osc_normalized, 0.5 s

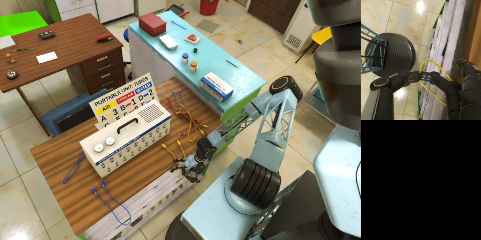R 343 -46 -1, 1 35 -94, 99 9 5, 0, tips 0 -12 157, 30 94 176, 0 5 161, -30 127 154. Base. Camera 78 449 1303, 36 -47 -80, -70 -71 9

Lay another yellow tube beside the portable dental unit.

[0.000, 0.001, -0.003, 0.002, -0.009, -0.005, 1.00, 0.000, 0.000, 0.000, 0.000, 0.000, 0.000, 0.000, 0.000, 0.000, 0.000, 0.011, -0.005, 0.000, 0.000, 0.000]
